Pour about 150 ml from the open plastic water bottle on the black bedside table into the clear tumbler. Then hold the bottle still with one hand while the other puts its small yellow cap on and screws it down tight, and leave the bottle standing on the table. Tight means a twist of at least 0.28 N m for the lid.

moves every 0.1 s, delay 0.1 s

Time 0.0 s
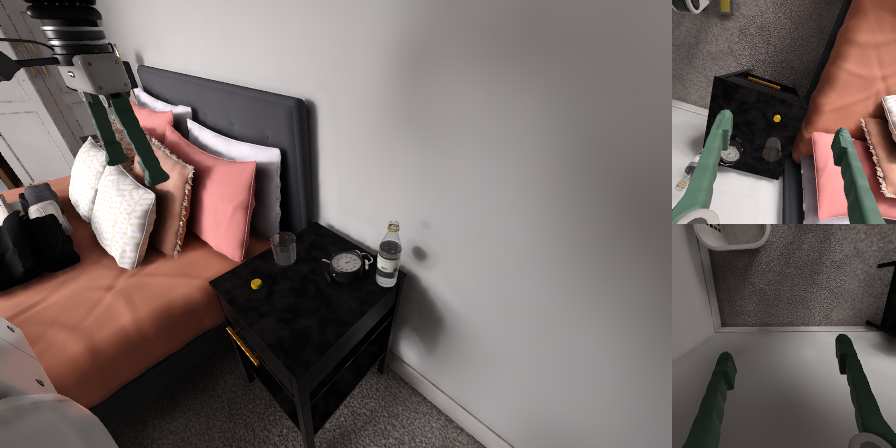C535 R642561248500600500417500555124e626471176 L419548358500600500417500555124e384464292

hold
R500503500501499500500 L503502501501500499500
R500507499503498499476 L507506502502501498464
R499514497506496498500 L514513504505502495500
R499522496509494497500 L522520506507502492500
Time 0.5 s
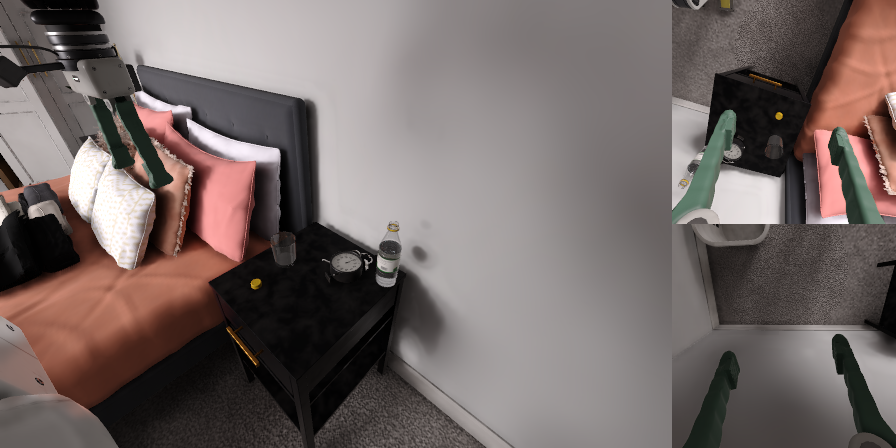C535 R642566247502600507414498551100e629473171 L423552359505600505418501557096e380467292

R499529495512492496500 L528525508510503490500
R499534495514491495500 L534529510512504488500
R498536494515490495500 L537531511512504487500
R498536494516490496500 L537532511512504487500
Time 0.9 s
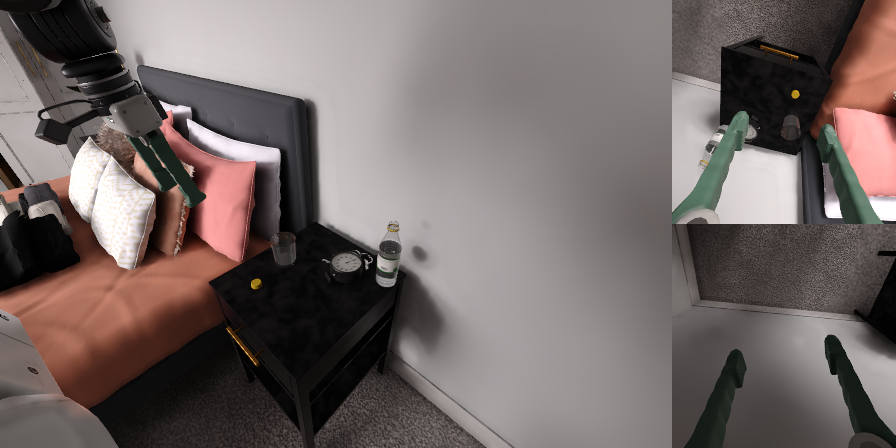C535 R641579245506597525408495540100e637489153 L436563363521596519421505561088e367484297

R498533495514491496500 L535529510511504488500
R498528496512492496500e507551464 L530524508510503489500
R499525496511493496500e504557467 L526522508509502490500
R498521496509494497500e503562473 L522519506508502492500
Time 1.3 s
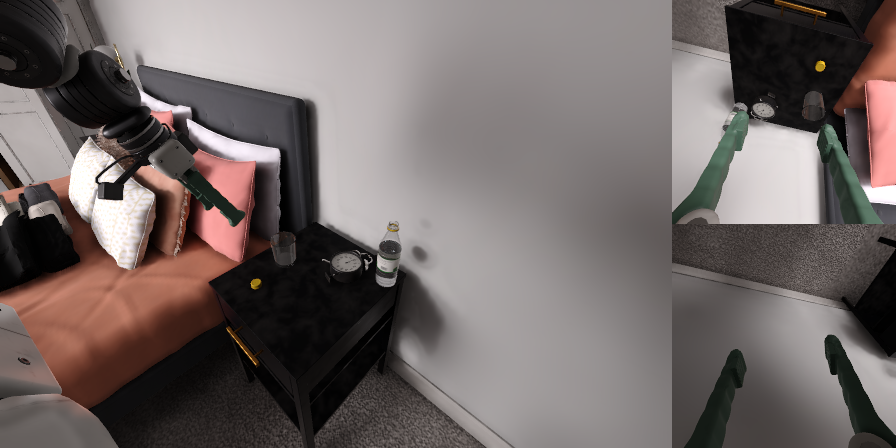C535 R640593243507588547403494525100e642514135 L451576368539586533426508566088e359502303

R499518497507495498500 L518515505507502493500
R499517498506496498500 L516514504506502494500
R498516498506496498500e494569489 L515514504505502495500
R499516498506496498500 L516514505505502495500
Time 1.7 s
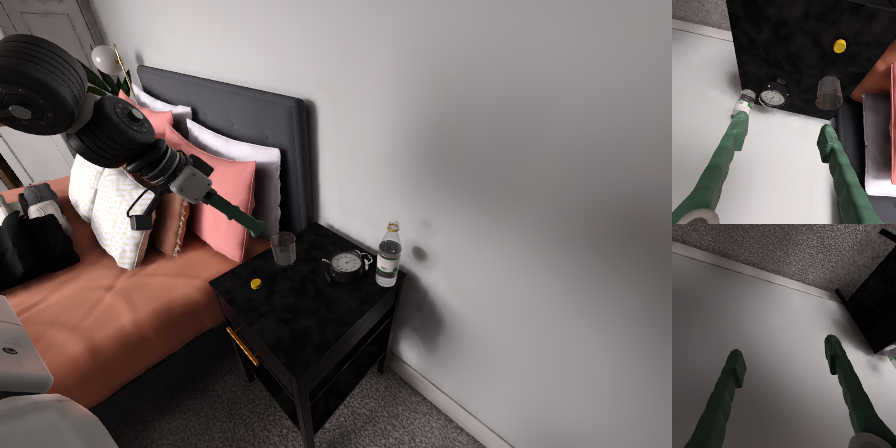C535 R640600242505583555402494518100e641545128 L457582369546580539428508569088e356513305

R499519496507495497500e481565491 L519515505506502494500
R498521496508494497500e473562486 L522518506507502493500
R498522496509494497500e467552482 L523519507507502492500
R494523499510494496500e464540479 L529523508508503492500
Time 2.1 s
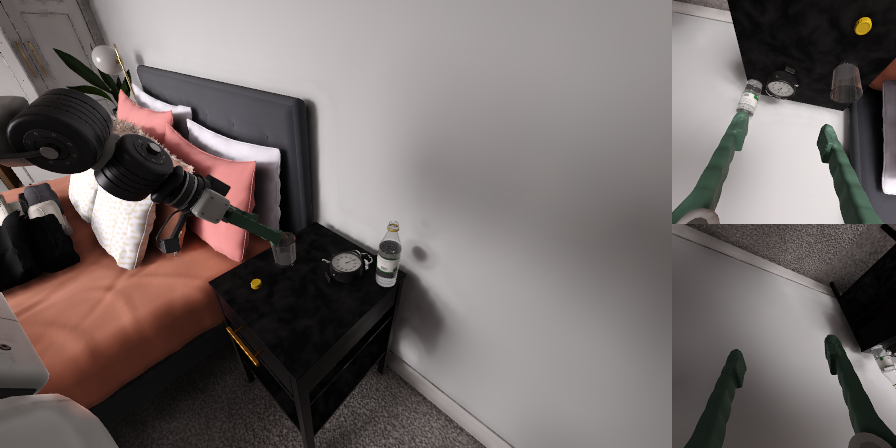C535 R639610240503574567400497507100e629572122 L468590373556569545432508573088e356522309

R488525502511493497500e462535480 L535528509508503493500
R479520510510492498500 L539530510506503495500
R470513518508492499500 L540529510505503496500
R463507524505493500500 L541529510504503497500
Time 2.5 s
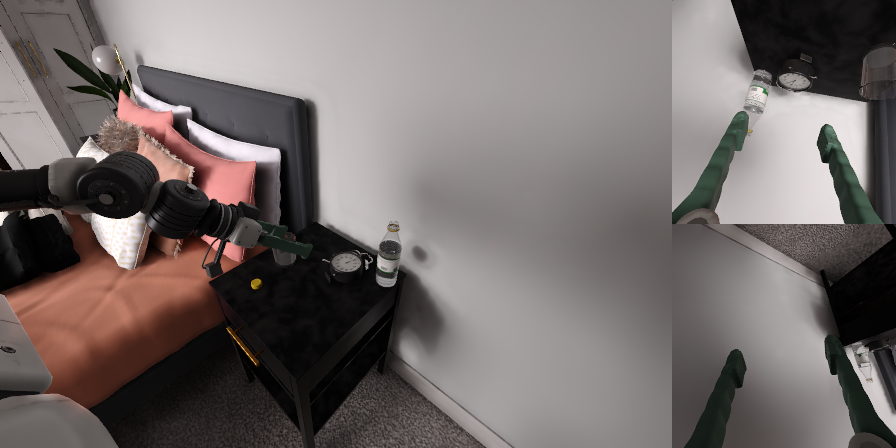C535 R630617244497565576400499497100e617586117 L483602377563561548436506576088e362545319

R458504527504494501500 L541529510504503498500
R455503529504493501500 L542529511504502498500
R455502530504493502500 L542529510504502498500
R455502530504493502500e502523528 L542529510504503498500
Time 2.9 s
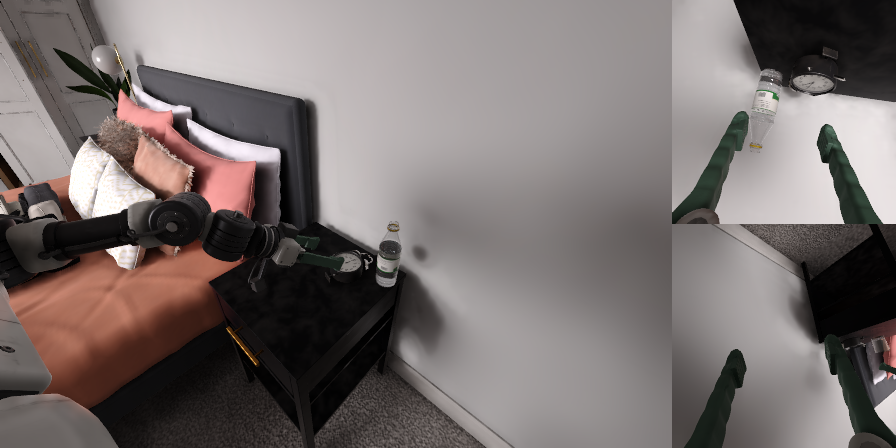C535 R608619258487560579401498486100e619591125 L505616382567556548440503580088e376572325

R455503530504493502500e498528531 L541529511504503498500
R458503528504493502500e496527531 L538527510504502498500
R463502524503494502500e494525528 L534524508503502499500e529527502
R472501518503495501500e494519522 L525517506502502499500
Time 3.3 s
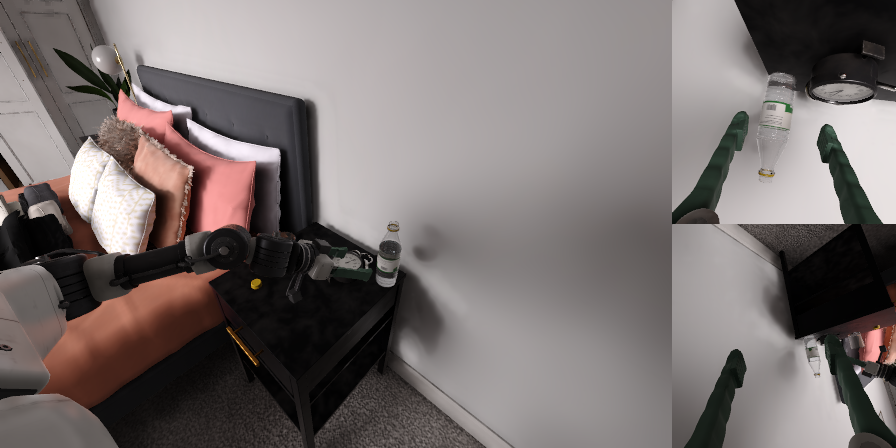C535 R592620269479556580403497477100e617603139 L519627386570553548443501582088e391588326

R482500512e496512514 L515511505502501499500
R490500505501498501500 L507506502
hold
R500500500500500500500 L500500500
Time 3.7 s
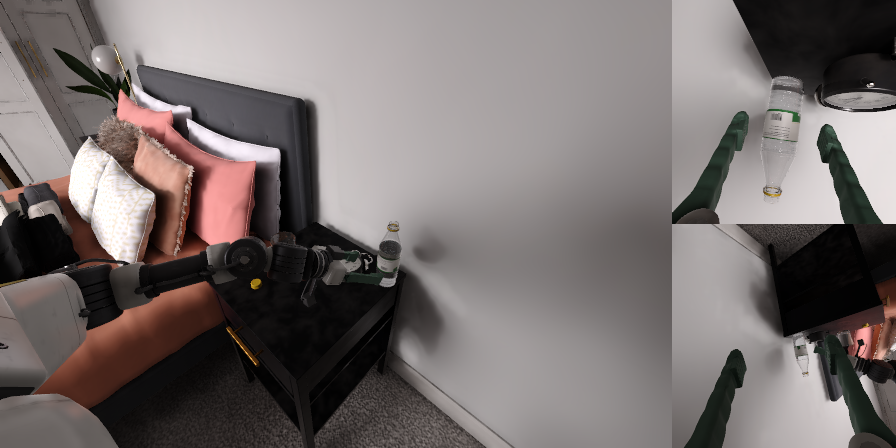C535 R586620272476554580404496474100e616607142 L524630387571551549443500582088e395591326

hold
hold
L503500502500500500494
L506501505
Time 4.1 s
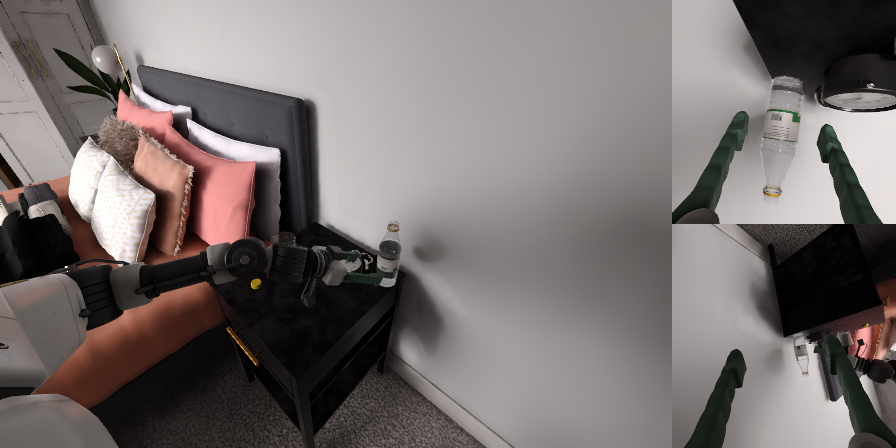C535 R587620272477555580403497474100e616607143 L524630388571551549443500582087e396591326

L511503508
L516504510
L519504512
L519504513
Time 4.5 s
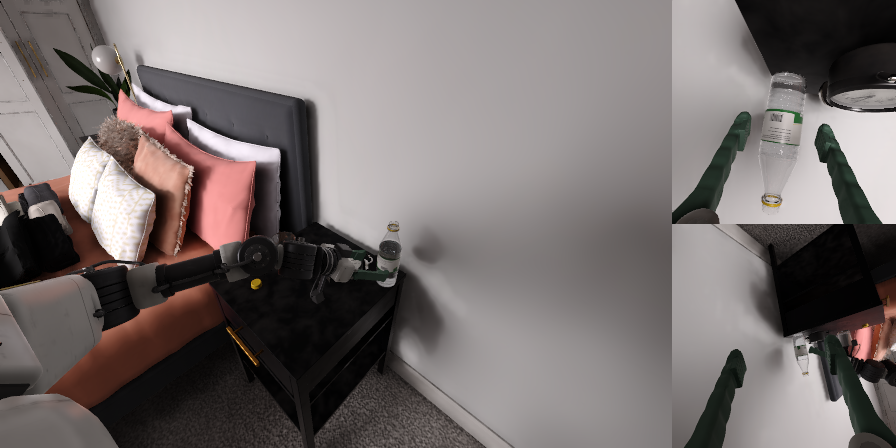C535 R587620272477555580403497474100e616607143 L531631392571551548443500582082e403594328

L519505513
L520504514
L519504513
L517504511
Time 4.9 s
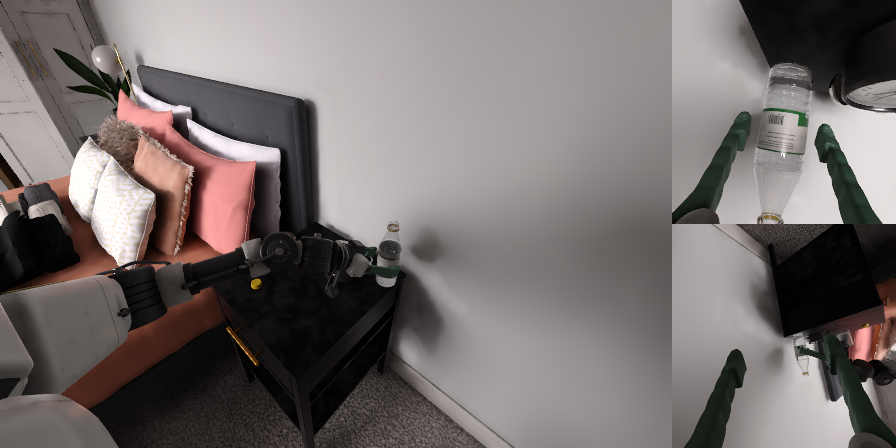C535 R587620272477555580403497474100e616607142 L539633398571552548443500582082e413596330

L512502508
L507501506
L504501503
hold
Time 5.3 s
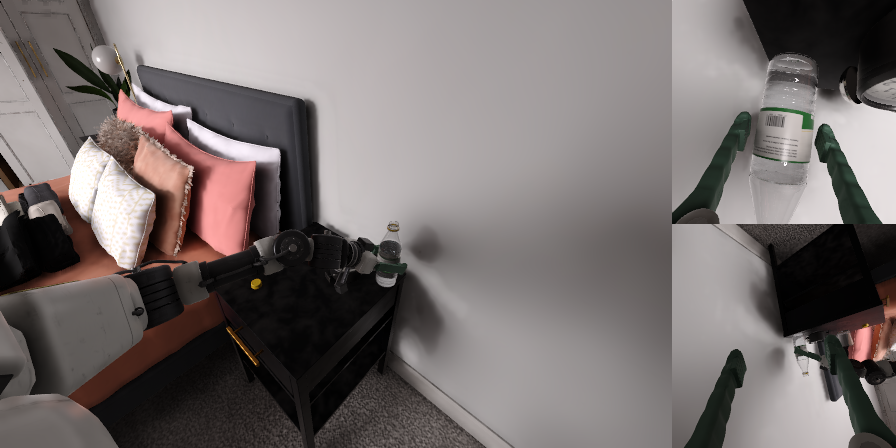C535 R587620272477555580403497474100e616607142 L543634401571551548443500582082e418597331

hold
L499500500500500500474
hold
L500500500
hold
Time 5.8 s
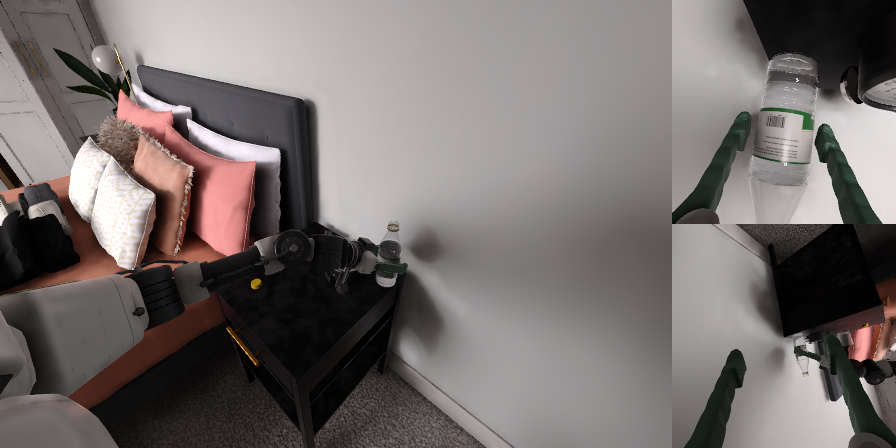C535 R587620272477555580403497474100e616607142 L543634401571551548443500582074e418597331

hold
hold
hold
hold
